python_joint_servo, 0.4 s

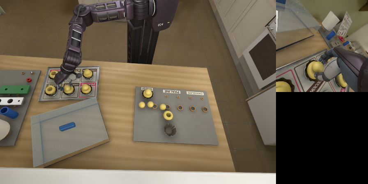R joints 98 109 -108 83 -127 65 -107, 231 -697 67, 0 0 -100, 5 -100 0, 33, tips 12 15 104, 20 62 105, 5 61 105, -9 35 50, -18 35 45. Torso joints 644. Base. Camera 754 -566 770, -40 28 -87, 46 89 7
arm.servo_j([1.705, 1.909, -1.879, 1.456, -2.224, 1.130, -1.864])
arm.gripper.move(0.033)
arm.move_thumb(0.012, 0.015, 0.104)
arm.move_index(0.020, 0.062, 0.105)
arm.move_middle(0.005, 0.061, 0.105)
arm.move_ring(-0.009, 0.035, 0.050)
arm.move_little(-0.018, 0.035, 0.045)
torso.move(0.644)
base.move(0.000, 0.000, 0.000)

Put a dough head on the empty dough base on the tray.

arm.servo_j([1.600, 1.937, -1.646, 1.643, -2.181, 1.230, -1.938])
arm.gripper.move(0.050)
arm.move_thumb(0.012, 0.007, 0.104)
arm.move_index(0.020, 0.071, 0.105)
arm.move_middle(0.005, 0.070, 0.105)
arm.move_ring(-0.009, 0.036, 0.053)
arm.move_little(-0.018, 0.034, 0.048)
torso.move(0.642)
